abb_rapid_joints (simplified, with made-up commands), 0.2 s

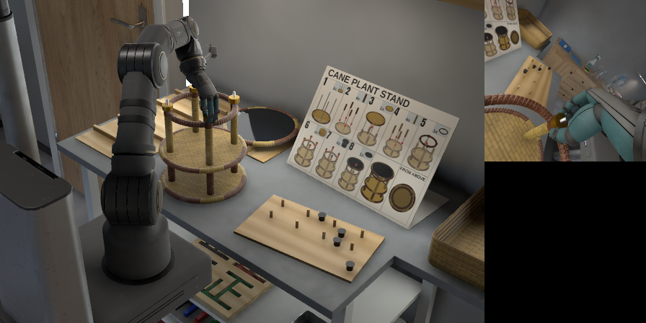R joints -41 36 -10 69 -18 105 140, 438 174 246, 0 -1 -100, -32 -95 1, 23, tips 14 19 105, 18 55 106, 3 53 106. Torso joints 584. Base. Camera -543 -833 1005, 62 57 -53, 68 -74 1
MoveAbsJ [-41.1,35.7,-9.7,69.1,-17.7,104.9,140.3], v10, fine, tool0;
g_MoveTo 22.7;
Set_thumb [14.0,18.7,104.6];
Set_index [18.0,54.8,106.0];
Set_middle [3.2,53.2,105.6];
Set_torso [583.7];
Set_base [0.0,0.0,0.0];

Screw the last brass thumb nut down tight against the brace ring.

MoveAbsJ [-43.8,25.0,-6.8,85.3,-29.9,89.0,122.8], v400, fine, tool0;
g_MoveTo 25.1;
Set_thumb [14.0,17.2,104.6];
Set_index [18.0,56.2,105.9];
Set_middle [3.2,54.5,105.3];
